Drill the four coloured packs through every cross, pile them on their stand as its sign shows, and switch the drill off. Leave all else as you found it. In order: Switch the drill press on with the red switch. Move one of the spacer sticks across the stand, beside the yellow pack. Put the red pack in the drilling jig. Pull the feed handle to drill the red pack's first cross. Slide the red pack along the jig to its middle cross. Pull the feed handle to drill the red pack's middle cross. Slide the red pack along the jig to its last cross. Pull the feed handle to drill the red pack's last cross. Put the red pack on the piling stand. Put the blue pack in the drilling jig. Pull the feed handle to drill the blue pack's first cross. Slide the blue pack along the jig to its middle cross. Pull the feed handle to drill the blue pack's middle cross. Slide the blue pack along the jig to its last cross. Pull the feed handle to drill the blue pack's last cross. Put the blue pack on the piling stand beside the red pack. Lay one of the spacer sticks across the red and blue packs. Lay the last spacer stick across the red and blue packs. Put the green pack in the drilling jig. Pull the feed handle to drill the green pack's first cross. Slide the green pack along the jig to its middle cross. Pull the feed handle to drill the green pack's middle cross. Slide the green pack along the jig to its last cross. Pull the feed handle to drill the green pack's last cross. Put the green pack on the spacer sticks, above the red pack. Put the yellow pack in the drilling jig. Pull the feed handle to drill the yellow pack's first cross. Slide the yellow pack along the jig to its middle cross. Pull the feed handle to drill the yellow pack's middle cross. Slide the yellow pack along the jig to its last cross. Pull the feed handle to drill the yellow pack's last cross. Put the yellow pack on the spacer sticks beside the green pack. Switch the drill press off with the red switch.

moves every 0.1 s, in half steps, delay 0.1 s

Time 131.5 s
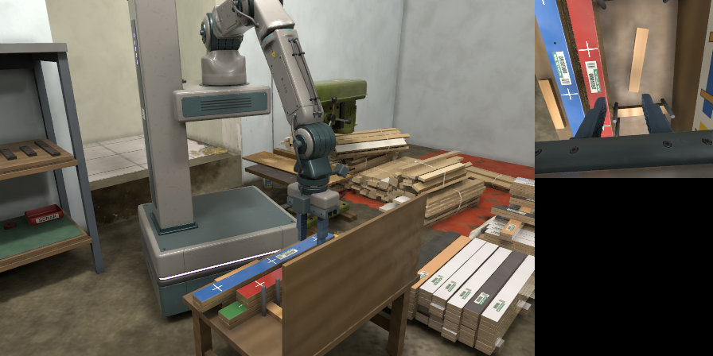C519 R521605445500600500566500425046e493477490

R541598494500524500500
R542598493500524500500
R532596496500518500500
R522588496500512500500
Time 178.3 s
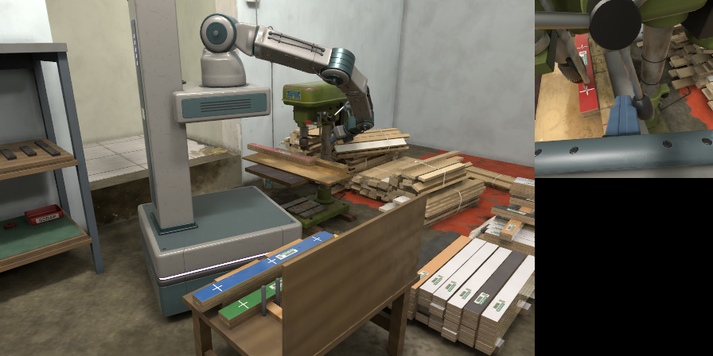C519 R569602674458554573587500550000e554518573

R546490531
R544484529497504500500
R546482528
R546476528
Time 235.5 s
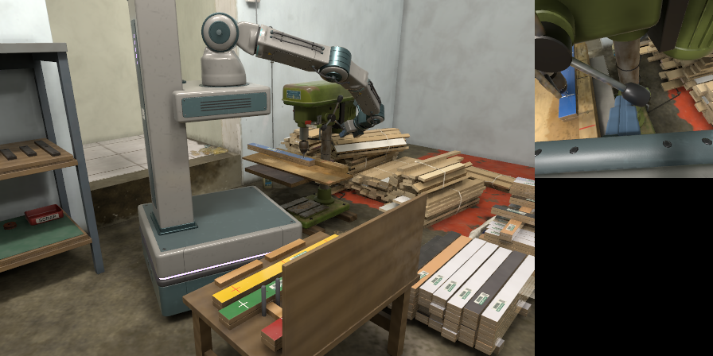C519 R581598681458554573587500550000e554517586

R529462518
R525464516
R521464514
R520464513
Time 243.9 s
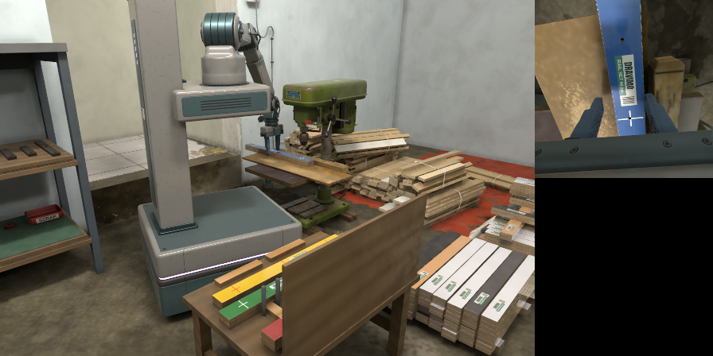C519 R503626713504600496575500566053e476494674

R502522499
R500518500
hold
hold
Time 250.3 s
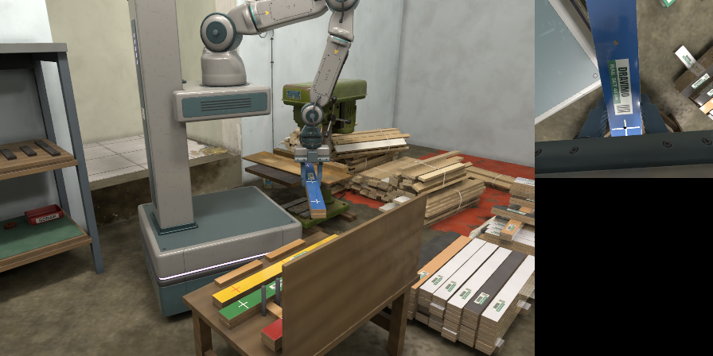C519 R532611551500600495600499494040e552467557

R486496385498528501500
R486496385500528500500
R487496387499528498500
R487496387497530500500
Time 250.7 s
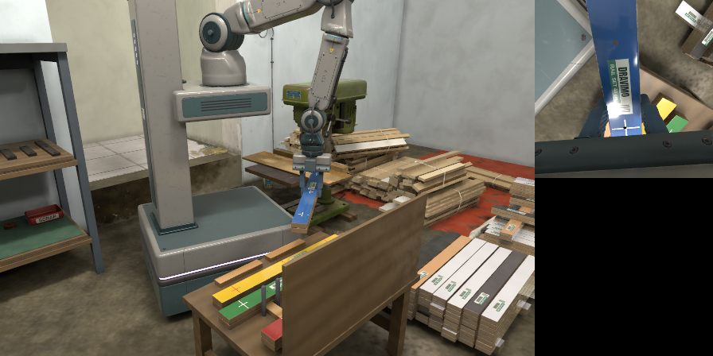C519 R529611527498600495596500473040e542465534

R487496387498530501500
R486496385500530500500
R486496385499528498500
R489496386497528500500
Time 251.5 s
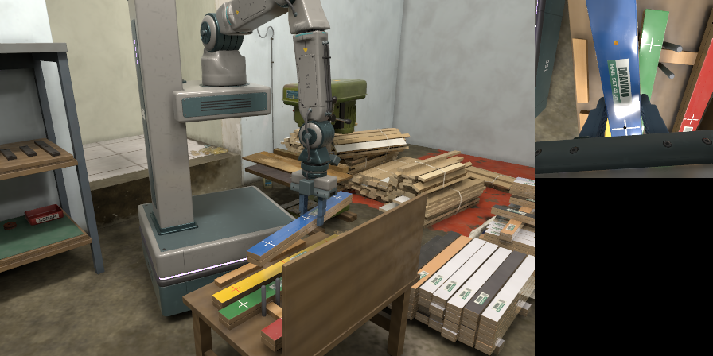C519 R525611480496600496577500437040e513468502

R526516395498518501500e482560476
R528522401498516501500e488570481
R523540430499510498500e496576488
R513560460497506500500
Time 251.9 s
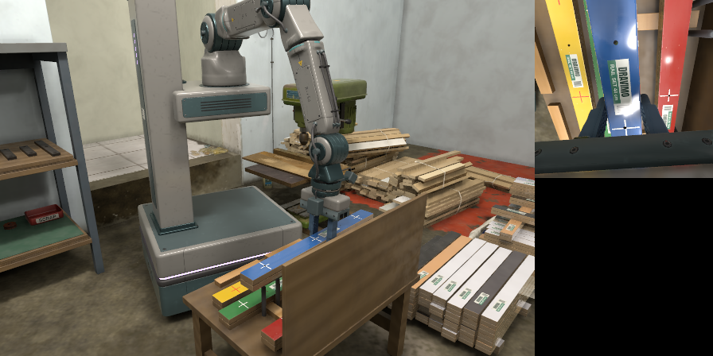C519 R530616456496600497567500426040e507484496

R504580485
R505584496
R501572502
R501550502
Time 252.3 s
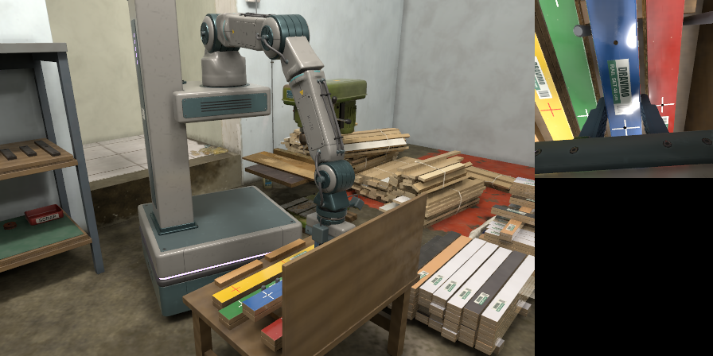C519 R531630453496600496566500425040e508498496

R500524500
hold
hold
hold
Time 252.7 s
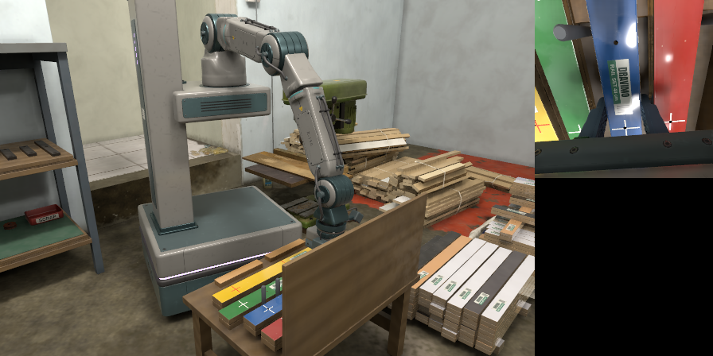C519 R531636453496600496566500425040e508505497

hold
hold
hold
hold
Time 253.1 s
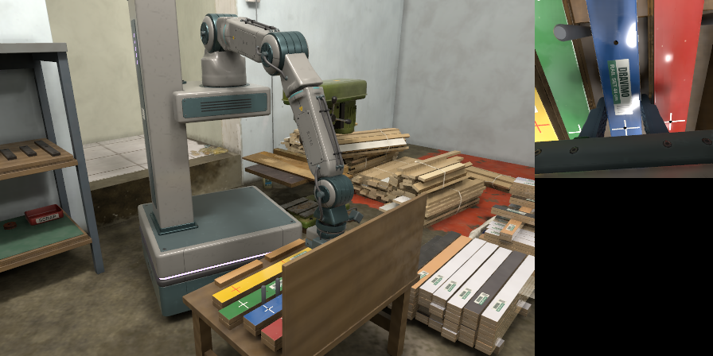C519 R531636453496600496566500425040e508505497

hold
hold
hold
hold
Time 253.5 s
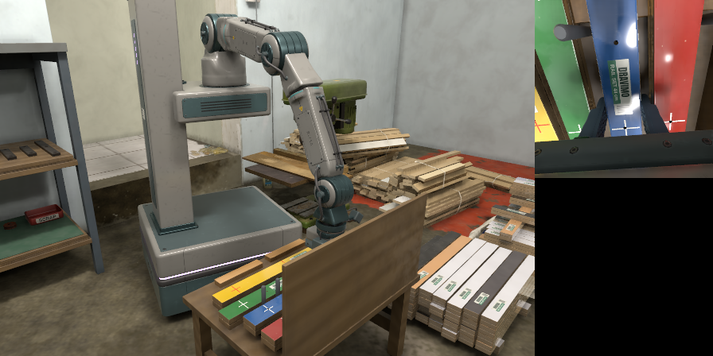C519 R531636453496600496566500425040e508505497

hold
R500498500
hold
hold
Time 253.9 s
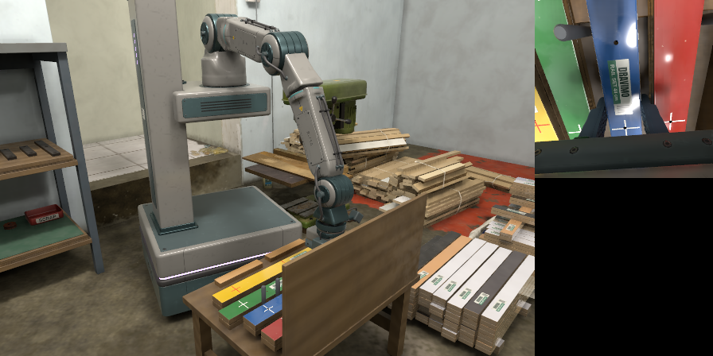C519 R531636453496600496566500425040e508505497

hold
hold
R502500499500500500510
R502500499500500500506
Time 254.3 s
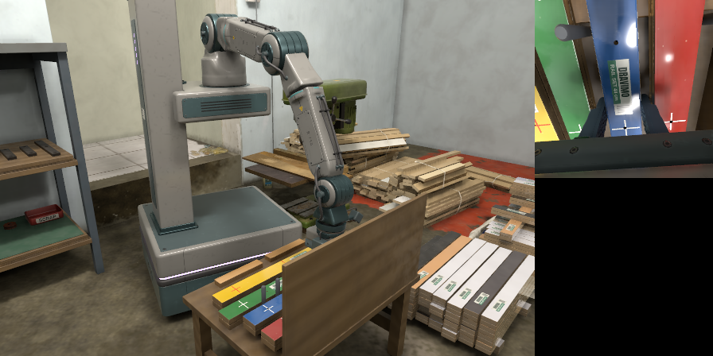C519 R531636453496600496566500425040e508505497

hold
hold
R498484501
R498452501502500499500
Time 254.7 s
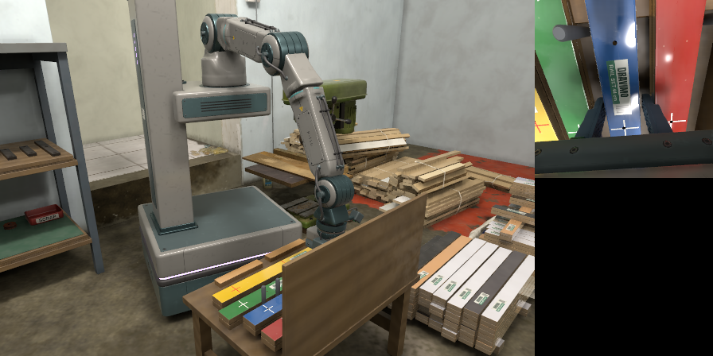C519 R532636453496600496566500425046e508505497

R498420501
R498406504
R490416517
R474444539
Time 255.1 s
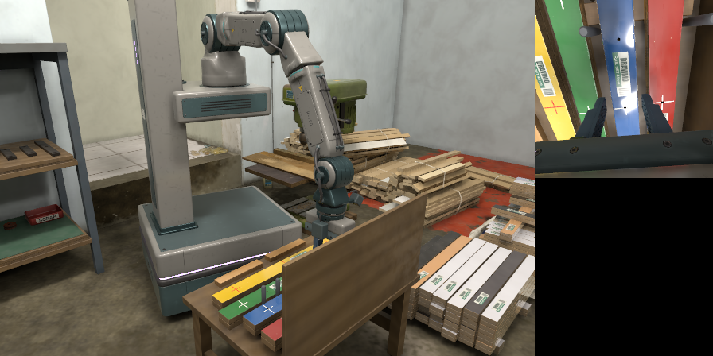C519 R531623453496600496566500425046e508491495

R460476563502500499500
R450496580503500498500
R446504588503500498500
R446508591503500498500
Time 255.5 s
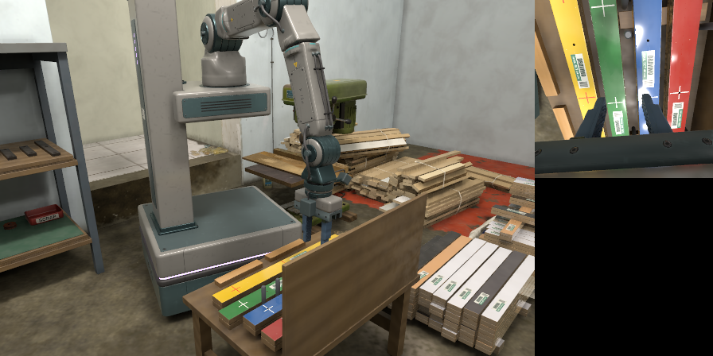C519 R524616465497600497566500425046e507477496

R444510592503500498500
R443510591
R447508585503500498500
R454508575
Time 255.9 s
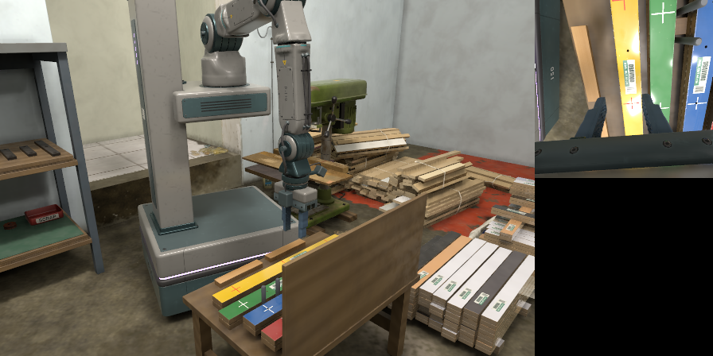C519 R512617484499600499566500425046e506472497

R465506554
R484502529
hold
hold
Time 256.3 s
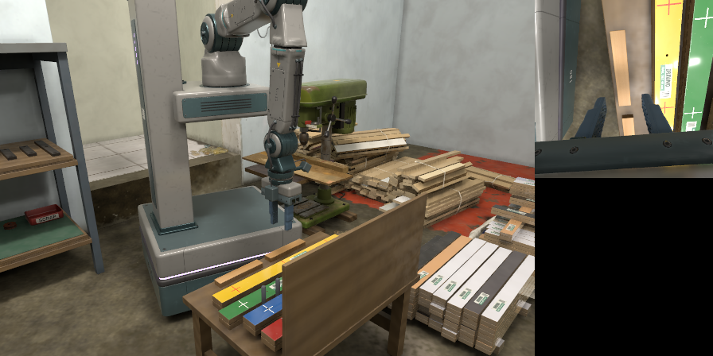C519 R505618495500600499566500425046e507472498

hold
hold
hold
hold
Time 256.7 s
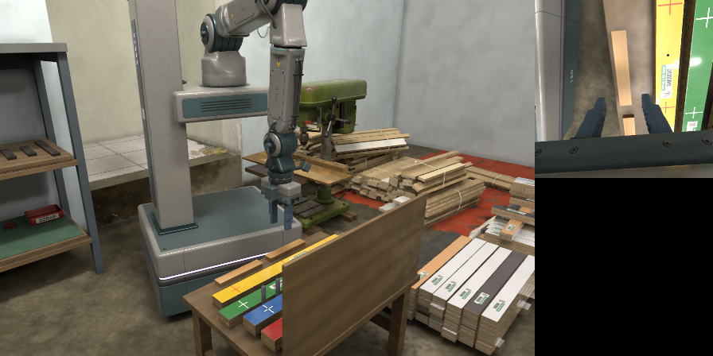C519 R505618495500600500566500425046e507472498

hold
hold
hold
hold
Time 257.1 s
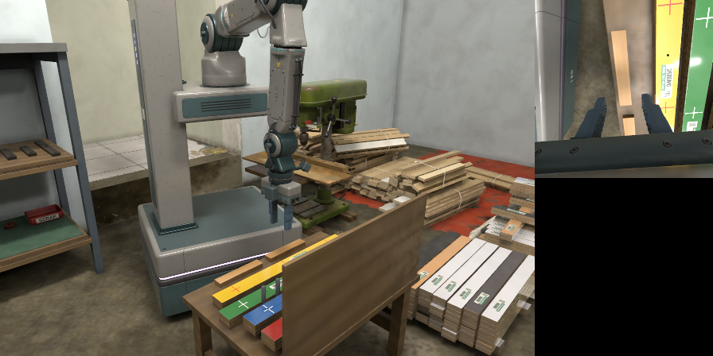C519 R505618495500600500566500425046e507472498

hold
hold
R510532510500500500497
R520564520
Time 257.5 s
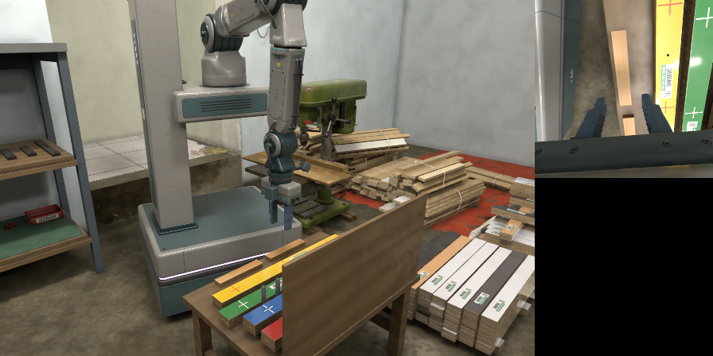C519 R505618495500600500566500425046e507472498

R520580520
R514574512
R506566505
R502556503
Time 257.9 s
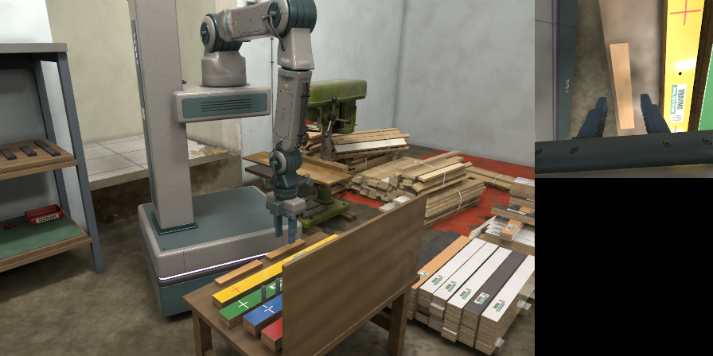C519 R509633498500600500566500425043e512486498

R500532500
R500512500
hold
hold
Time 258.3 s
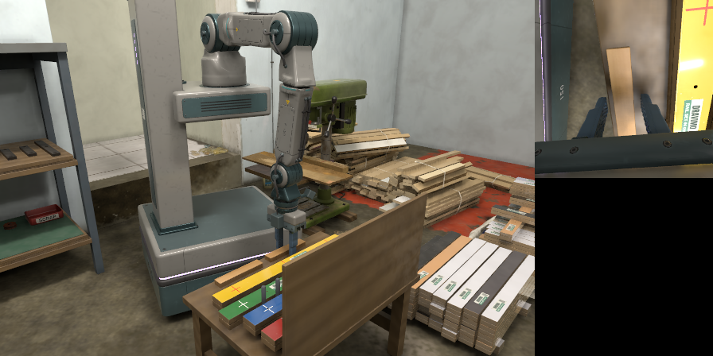C519 R509640499500600500566500425043e513494499

hold
hold
hold
hold
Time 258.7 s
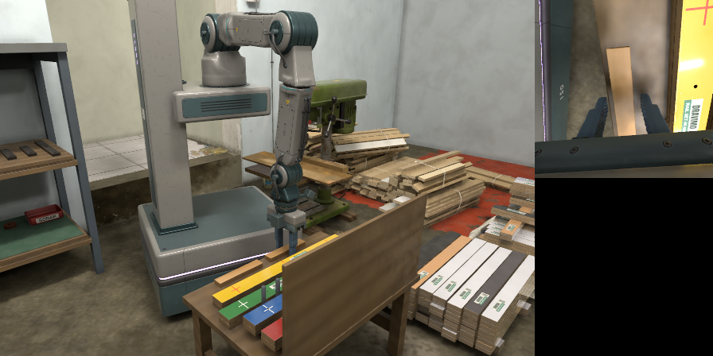C519 R509640499500600500566500425043e513494499

hold
hold
hold
hold
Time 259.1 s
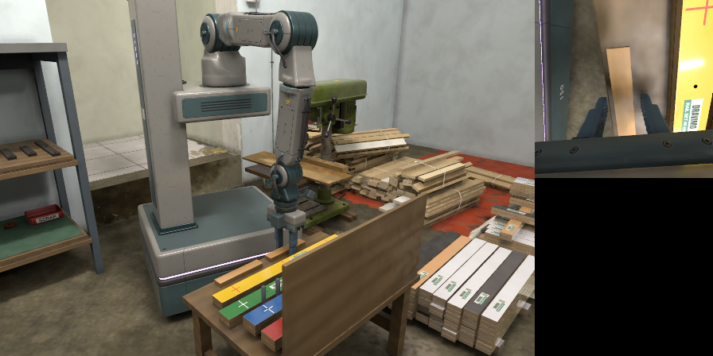C519 R509640499500600500566500425043e513494499

R500500500500500500460
R500500500500500500460
R498500501500500500460
hold
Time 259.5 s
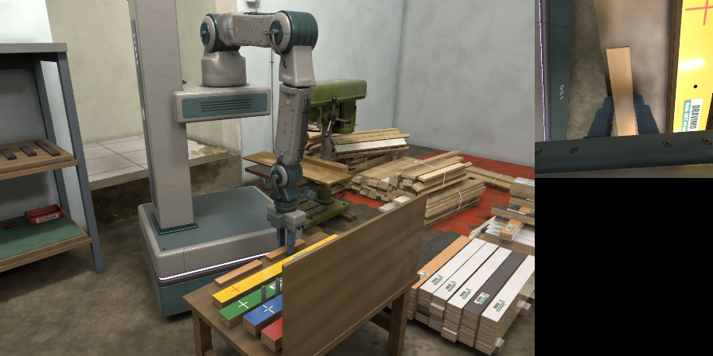C519 R509640498500600500566500425024e513494499

R500478500
R502438499
R508410494500506500500
R518408487500518500500
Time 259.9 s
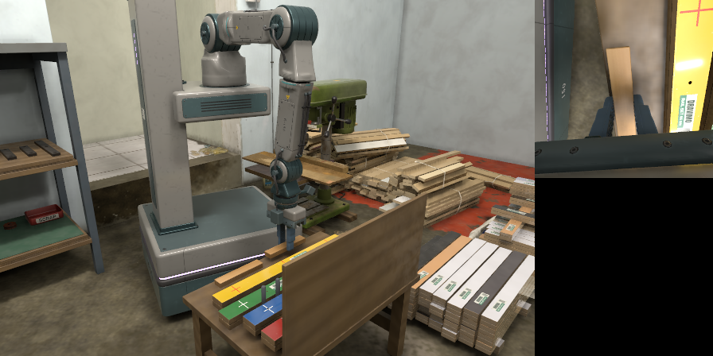C519 R509635499500600500566500425024e513489499

R530428480502530499500
R536456475502538499500
R540480473500540500500
R541492471500540500500
